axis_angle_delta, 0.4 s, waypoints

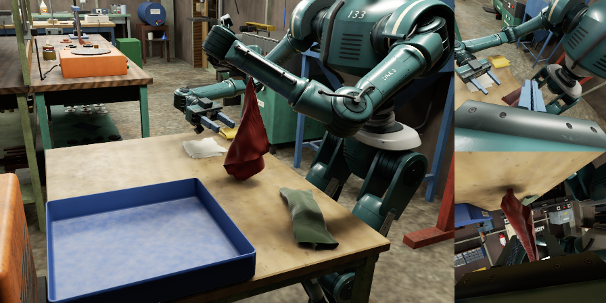R 411 -129 129, -31 93 -20, -95 -31 0, 50. L 392 4 319, -67 -61 -42, -71 69 15, 2. Base. Camera 873 958 518, -37 -85 -37, -92 40 2

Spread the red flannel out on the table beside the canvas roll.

right position: -0.3 0.7 -0.2
left position: 0.0 0.0 0.0; gripper: 0.3
base: 0.0 0.0 0.0
